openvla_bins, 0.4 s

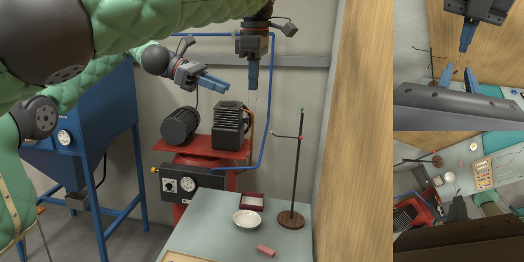R 143 -116 751, 3 93 36, -39 34 -85, 0. L 71 -116 790, 88 40 -24, -39 35 -85, 28. Camera 1461, -3 -93 -37

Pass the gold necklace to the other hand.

128 128 127 130 128 129 0 136 134 123 127 128 126 64
